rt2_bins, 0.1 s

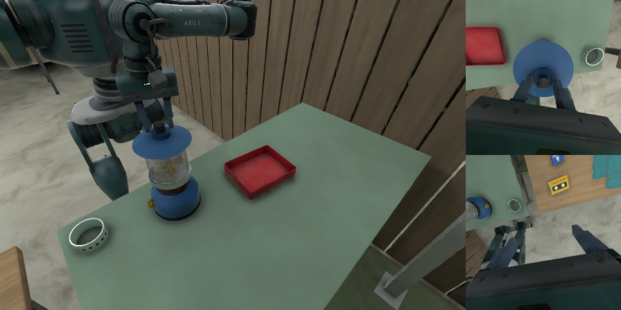R 323 -446 454, 0 0 -100, 0 -100 0, 110. L 408 -17 285, 0 0 -100, -38 -93 0, 42. Base. Camera 857 -179 570, -58 50 -65, 65 76 0

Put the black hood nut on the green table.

0 128 128 128 128 128 128 0 128 128 128 129 128 83 157 128 128 128
